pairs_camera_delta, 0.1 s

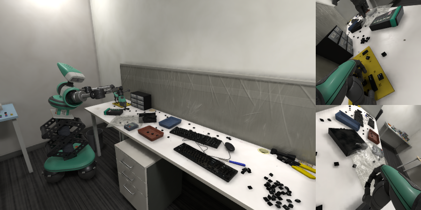R -368 32 1810, 2 94 34, 42 31 -86, 4, tips 18 33 107, 19 59 108, 6 44 64, -10 42 58, -22 41 52. L -548 -39 2209, 2 95 32, -73 -21 65, 34, tips 15 -13 109, 15 -81 110, 6 -43 74, -10 -40 66, -21 -39 59. Base. Camera 702, -1 -94 -33

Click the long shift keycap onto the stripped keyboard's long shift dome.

R: position x=+0 y=+1 z=+0 rotation rx=-0.2 ry=-0.2 rz=+0.0 grip=-3 thumb thumb_x=+1 thumb_y=+2 thumb_z=-2 index index_x=+1 index_y=-4 index_z=-2 middle middle_x=+0 middle_y=+0 middle_z=+0 ring ring_x=+0 ring_y=-1 ring_z=+1 little little_x=+0 little_y=+0 little_z=+0 | L: position x=+0 y=+2 z=+0 rotation rx=+0.0 ry=+0.0 rz=+0.1 grip=+1 thumb thumb_x=+0 thumb_y=+0 thumb_z=+0 index index_x=+0 index_y=+0 index_z=+0 middle middle_x=+0 middle_y=+0 middle_z=-1 ring ring_x=+0 ring_y=+0 ring_z=+0 little little_x=+0 little_y=+0 little_z=-1 | base forward=+0 left=+0 turn_left=+0.0
